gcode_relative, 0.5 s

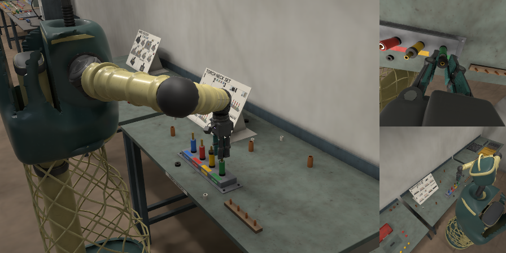R 517 -381 143, 0 0 -100, 0 -100 0, 24. Base. Camera -130 -1696 957, 33 84 -43, 92 -39 -5

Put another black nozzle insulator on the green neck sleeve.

G91 G1 X0.5 Y0.4 Z-12.0 A0.0 B0.0 C0.0 S15.4
